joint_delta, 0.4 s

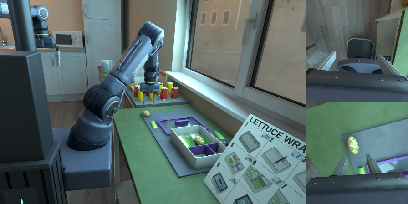R joints 41 28 16 91 -31 57 -10, 433 -454 101, -1 0 -100, -3 -100 0, 49. L joints -37 13 -2 91 -16 88 38, 368 82 343, 0 0 -100, 0 -100 0, 110. Torso joints 481. Base. Camera -677 -254 530, 92 -18 -35, -18 -98 5

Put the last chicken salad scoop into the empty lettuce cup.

R493538506492478477460500 B500500500
